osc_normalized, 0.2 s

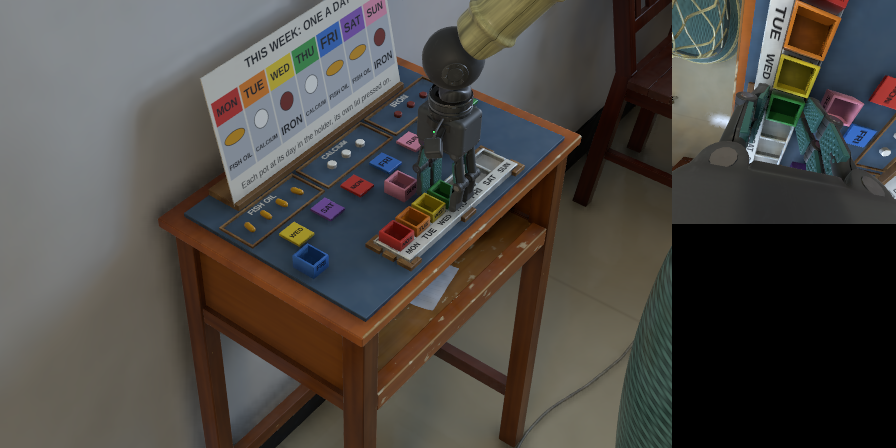R 597 -90 841, 0 0 -100, 100 5 0, 47. Camera -178 977 1929, 51 -55 -66, -74 -68 -1

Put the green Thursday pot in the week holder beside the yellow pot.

[0.000, 0.000, 0.000, 0.000, 0.000, 0.000, 0.07]
